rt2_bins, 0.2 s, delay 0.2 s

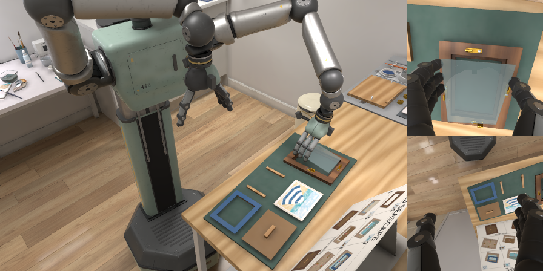R 410 3 401, 0 0 -100, 0 100 0, 126, tips 0 -75 145, 23 74 147, 0 74 147, -23 74 147. L 452 444 65, -14 -12 -98, -26 96 -8, 106, tips 0 65 145, 23 -58 147, 0 -58 147, -23 -59 147. Base. Camera 1035 -365 904, -67 39 -63, 54 84 -6

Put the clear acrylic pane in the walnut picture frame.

0 128 128 128 128 128 128 0 128 128 128 128 128 128 128 128 128 128 128 128 128 129 124 128 128 128 71 128 128 128 128 128 128 128 128 128 128 128 128 128 128 128
